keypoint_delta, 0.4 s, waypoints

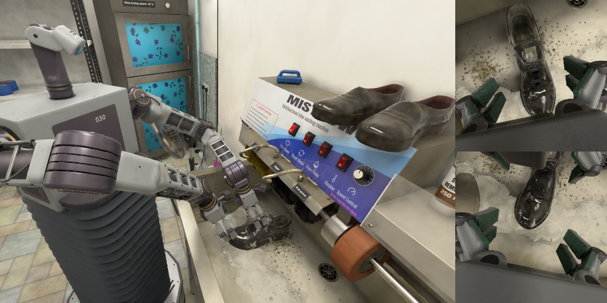R 14 698 624, 46 88 14, 26 2 -97, 112. L 134 696 672, 40 91 -5, 25 -16 -95, 112. Camera 1540, 1 50 86, 100 -2 0

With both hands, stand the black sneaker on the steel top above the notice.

R543583516503502497497500496 L551578498498499498502500498
